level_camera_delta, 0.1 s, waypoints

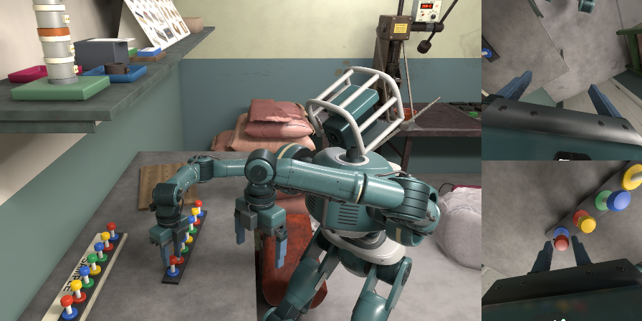R -203 683 872, -1 100 1, 57 0 82, 37. L 40 520 691, 0 100 0, 70 0 -72, 110. Base. Camera 752, 0 40 92, 100 0 0

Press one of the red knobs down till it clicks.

R500477499500500500500 L500500500 B501500500
